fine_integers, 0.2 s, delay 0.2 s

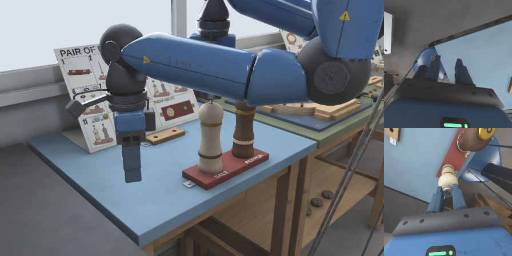R 393 140 198, 0 0 -100, -77 -64 0, 24. L 370 370 100, 0 0 -100, 88 -48 0, 37. Base. Camera -141 687 422, 68 -63 -38, -67 -74 0
39346,14017,19805,-28405,13365,4,2387,37013,37027,10010,27024,16005,9,3703,0,0,0

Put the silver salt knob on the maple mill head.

39365,14014,19595,-28480,13314,57,1442,37033,37004,10018,27024,16005,9,3703,-6,-2,0
